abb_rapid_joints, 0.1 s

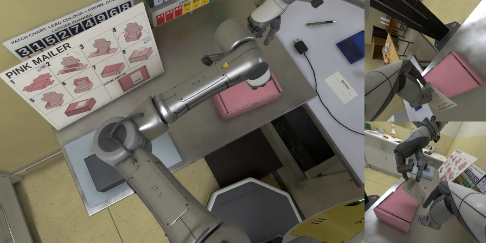R joints 60 42 -54 82 108 -77 -42, 629 -119 147, -28 1 -96, -1 100 1, 11, tips 15 31 134, 17 70 135, 7 47 80, -11 43 71. L joints 60 34 -59 114 85 -76 -95, 546 -40 173, 44 -39 -81, 89 26 36, 9, tips 16 -32 134, 16 -68 135, 7 -47 80, -11 -44 71. Torso joints 883. Base. Camera 260 298 975, 26 -10 -96, -37 -93 0
T_ROB_R: MoveAbsJ [60.0,41.6,-53.5,82.3,107.9,-76.8,-41.6], vmax, fine, tool0;
T_ROB_R: g_MoveTo 11.1;
T_ROB_R: Set_thumb [15.4,31.3,134.0];
T_ROB_R: Set_index [16.6,70.0,135.0];
T_ROB_R: Set_middle [7.0,47.3,80.3];
T_ROB_R: Set_ring [-10.7,43.1,71.0];
T_ROB_L: MoveAbsJ [60.0,34.4,-58.6,113.9,85.3,-75.5,-95.2], vmax, fine, tool0;
T_ROB_L: g_MoveTo 8.7;
T_ROB_L: Set_thumb [15.5,-32.4,134.4];
T_ROB_L: Set_index [16.5,-67.7,135.0];
T_ROB_L: Set_middle [7.0,-46.7,79.9];
T_ROB_L: Set_ring [-10.7,-43.8,71.1];
Set_torso [882.6];
Set_base [0.0,0.0,0.0];

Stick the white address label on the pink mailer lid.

T_ROB_R: g_MoveTo 11.5;
T_ROB_R: Set_thumb [15.6,31.3,134.1];
T_ROB_R: Set_index [16.4,70.3,135.0];
T_ROB_R: Set_middle [6.2,47.0,80.6];
T_ROB_R: Set_ring [-10.7,43.1,71.1];
T_ROB_L: MoveAbsJ [60.0,34.3,-58.6,113.9,85.2,-75.5,-95.2], vmax, fine, tool0;
T_ROB_L: g_MoveTo 9.3;
T_ROB_L: Set_thumb [15.9,-32.0,134.5];
T_ROB_L: Set_index [15.4,-68.7,135.8];
T_ROB_L: Set_middle [6.9,-46.1,79.1];
T_ROB_L: Set_ring [-10.7,-43.8,71.2];
Set_base [0.0,-0.1,0.0];
